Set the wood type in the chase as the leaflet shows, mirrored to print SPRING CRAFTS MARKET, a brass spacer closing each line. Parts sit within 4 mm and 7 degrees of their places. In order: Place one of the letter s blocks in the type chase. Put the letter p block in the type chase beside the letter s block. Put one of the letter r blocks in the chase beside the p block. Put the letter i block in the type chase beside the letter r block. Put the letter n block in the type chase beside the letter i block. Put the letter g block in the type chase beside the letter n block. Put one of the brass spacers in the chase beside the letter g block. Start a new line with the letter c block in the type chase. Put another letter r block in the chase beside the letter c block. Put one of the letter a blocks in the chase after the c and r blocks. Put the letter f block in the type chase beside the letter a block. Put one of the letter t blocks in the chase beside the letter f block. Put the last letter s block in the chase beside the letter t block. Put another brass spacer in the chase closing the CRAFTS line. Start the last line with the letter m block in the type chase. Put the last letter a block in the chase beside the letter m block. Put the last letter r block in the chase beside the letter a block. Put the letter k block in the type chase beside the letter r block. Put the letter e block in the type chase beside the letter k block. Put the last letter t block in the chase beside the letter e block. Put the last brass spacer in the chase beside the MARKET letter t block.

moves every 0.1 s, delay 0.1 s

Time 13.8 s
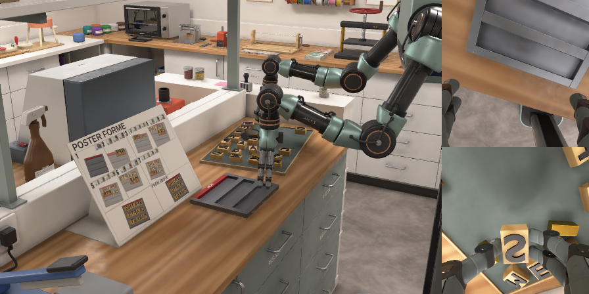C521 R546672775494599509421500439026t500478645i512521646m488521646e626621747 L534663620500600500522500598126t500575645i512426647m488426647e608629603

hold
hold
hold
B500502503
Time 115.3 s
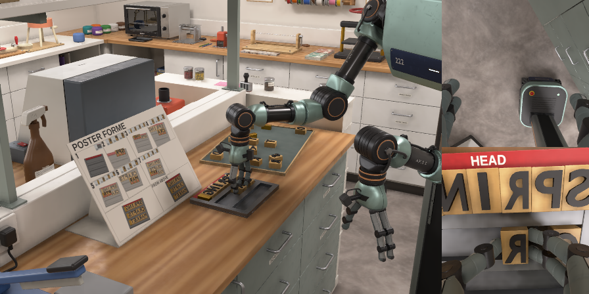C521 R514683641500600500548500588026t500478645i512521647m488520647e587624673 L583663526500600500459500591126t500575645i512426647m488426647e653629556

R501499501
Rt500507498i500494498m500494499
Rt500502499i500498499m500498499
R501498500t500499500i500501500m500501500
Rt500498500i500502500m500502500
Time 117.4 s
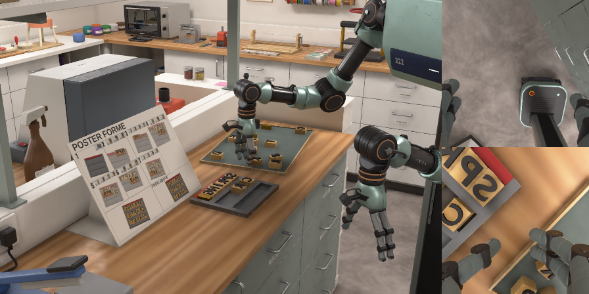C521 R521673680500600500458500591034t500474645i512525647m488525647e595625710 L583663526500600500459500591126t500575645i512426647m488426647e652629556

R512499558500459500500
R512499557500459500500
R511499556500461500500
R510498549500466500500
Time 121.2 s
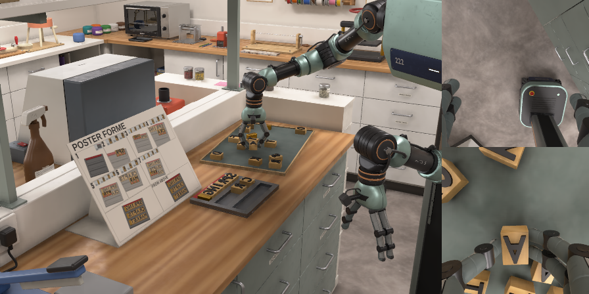C521 R530677723500600500400500505026t500478645i512521646m488520647e602599750 L583663526500600500459500591126t500575645i512426647m488426647e652629556

R499486492500498500500
R497490483501494500500
R495494472501491500500
R493498462501488500500
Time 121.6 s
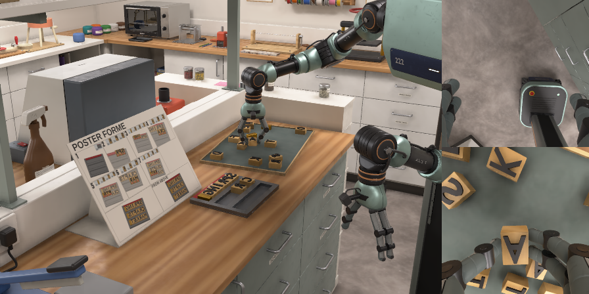C521 R529673720500600501400500501026t500478645i512521646m488520647e601598750 L583663526500600500459500591126t500575645i512426647m488426647e652629556

R490500453502484500500
R488500445502481500500
R487499439502480501500
R487498440503480501500
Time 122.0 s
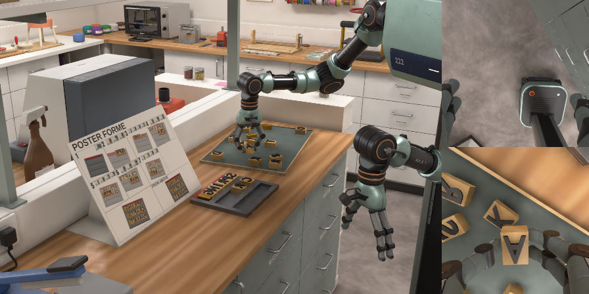C521 R523673698500600503403501475026t500478645i512521646m488520647e598616731 L583663526500600500459500591126t500575645i512426647m488426647e652629556

R487499439503480501500
R487499440502480501500
R487499441502480502500
R487499441502480502500
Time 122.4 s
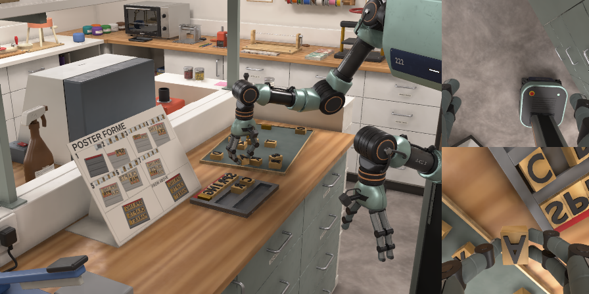C521 R517673673497600506414501448026t500478645i512521646m488520647e592627702 L583663526500600500459500591126t500575645i512426647m488426647e652629556

R487500440502480502500
R488500441501480502500
R488499443501480502500
R489499450501483502500
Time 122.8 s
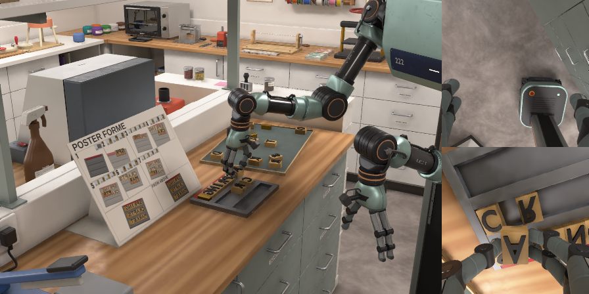C521 R511673648493600507433501426026t500478645i512521646m488520647e588625677 L583663526500600500459500591126t500575645i512426647m488426647e652629556

R491499458501486502500
R494499469500489502500
R496499479500492501500
R498499489500496501500
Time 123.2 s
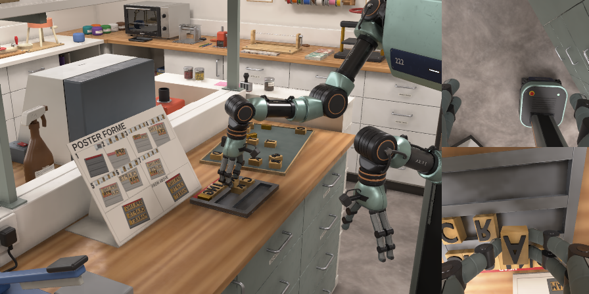C521 R507673631490599507449501414026t500478645i512521646m488520647e585619663 L583663526500600500459500591126t500575645i512426647m488426647e653629556

hold
hold
hold
R502502501499499500500
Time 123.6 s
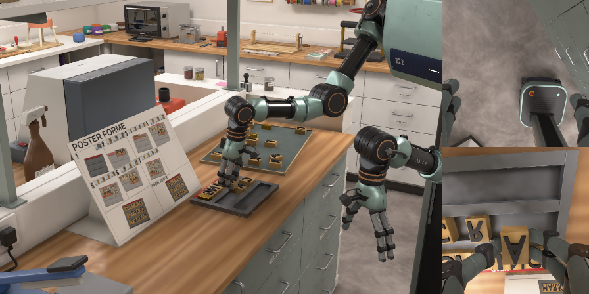C521 R506673629489599507451501413026t500478645i512521646m488520647e584618661 L583663526500600500459500591126t500575645i512426647m488426647e653629556

R502506502499498499500
R502510502
R501513501
R501515500
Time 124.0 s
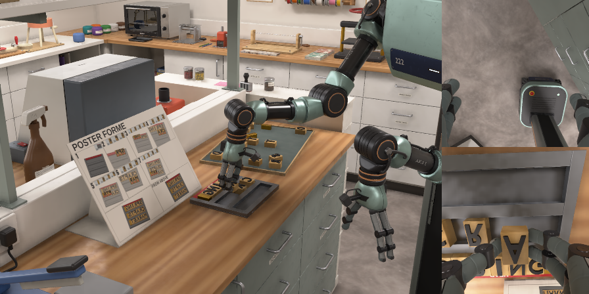C521 R507676629490599506452500412026t500478645i512521646m488520647e584618662 L583663526500600500459500591126t500575645i512426647m488426647e653629556

R502512501
R503507500
R503503500
R501502500497500496500
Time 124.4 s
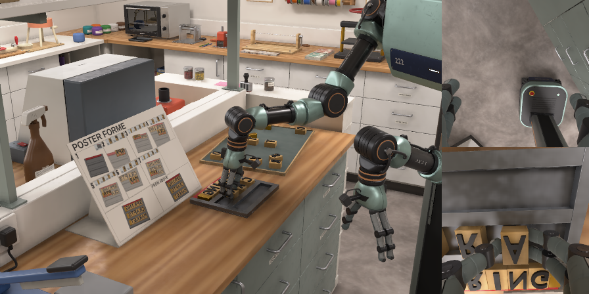C521 R507681629490599506452500412026t500478645i512521646m488520647e584618662 L583663526500600500459500591126t500575645i512426647m488426647e653629556

R500503502495500492500
R501504506495500492500
R504503510497500495500
R507502514499500498500
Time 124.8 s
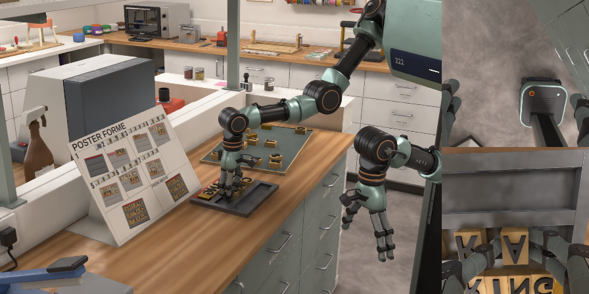C521 R507683630499600500452500412026t500478645i512521646m488520647e580616663 L583663526500600500459500591126t500575645i512426647m488426647e653629556

R509500515
R508498513
R506499510
R504499505
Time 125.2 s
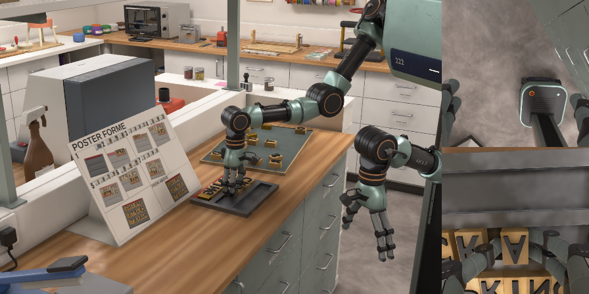C521 R510683635500600500452500412026t500478645i512521646m488520647e583619668 L583663526500600500459500591126t500575645i512426647m488426647e653629556

R501499502
hold
hold
R501498501t500507498i500495499m500494498
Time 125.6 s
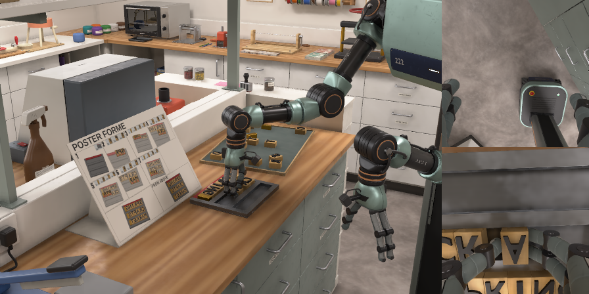C521 R511684636500600500452500412026t500478645i512521646m488520647e584620669 L583663526500600500459500591126t500575645i512426647m488426647e653629556

Rt500503499i500498499m500498499
R501498501t500499500i500501500m500501500
Rt500498500i500502500m500502500
R501496500t500496500i500503500m500503500
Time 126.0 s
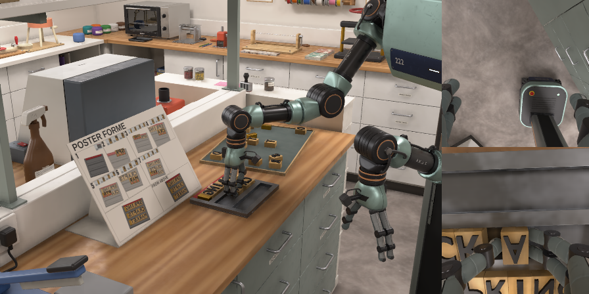C521 R511683636500600500452500412028t500477646i512522647m488522647e584620669 L583663526500600500459500591126t500575645i512426647m488426647e653629556

R501492500t500497500
R501485500t500498500m500503500
R501479502
R501478507
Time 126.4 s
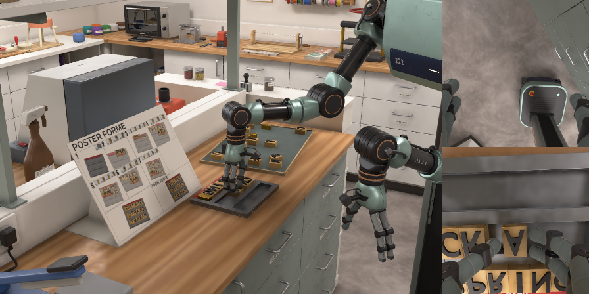C521 R511679636500600500452500412034t500474646i512525647m488525647e584620669 L583663526500600500459500591126t500575645i512426647m488426647e653629556

R502483514
R502490525500499500500
R501496536
R501499549500499500500
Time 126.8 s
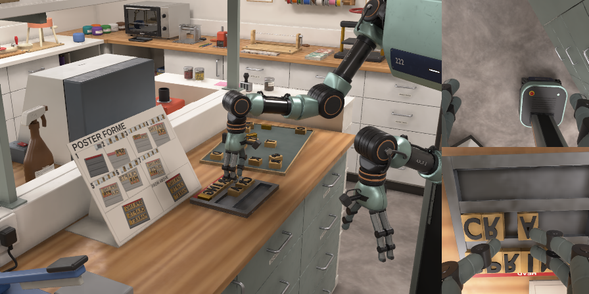C521 R511673644500600500453500412034t500474646i512525647m488526647e585622673 L583663526500600500459500591126t500575645i512426647m488426647e653629556

R501500558
R502500564500499499500
R502499567500498499500
R501499565500498500500
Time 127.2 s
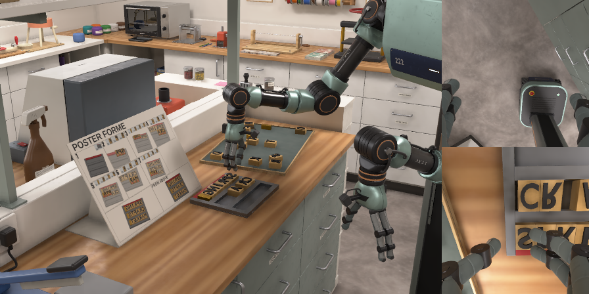C521 R512673668501600500454500411034t500474646i512525647m488526647e586624692 L583663526500600500459500591126t500575645i512426647m488426647e653629556

R502499567
R502499566500499500500
R502499566500498500500
R502499565
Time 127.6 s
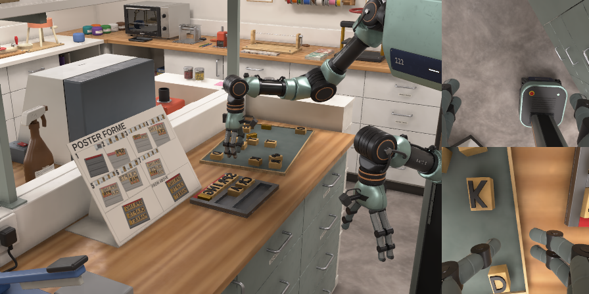C521 R512673696500600500456500410034t500474646i512525647m488526647e588620716 L583663526500600500459500591126t500575645i512426647m488426647e652629556

R502499566500499500500
R502498566500499500500
R502498564500498501500
R502498564
